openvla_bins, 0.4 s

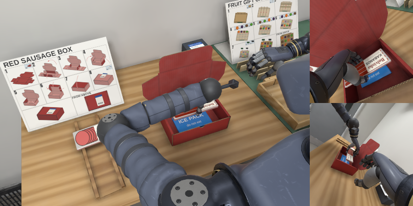R 399 -109 960, -46 66 60, -87 -21 -44, 50, tips 15 14 124, 21 79 125, 4 80 125, -13 80 122, -27 82 109. L 154 15 971, 4 68 74, 33 69 -65, 50, tips 15 -15 124, 21 -80 125, 4 -81 125, -13 -81 122, -28 -77 109. Base. Camera 832, -4 -67 -74

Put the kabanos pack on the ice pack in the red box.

128 128 128 128 128 128 133 128 128 128 128 128 128 128 128 128 128 128 128 128 128 128 129 153 157 128 128 128 94 128 128 128 128 128 128 128 128 128 128 128 128 128 128 128 128 128 128
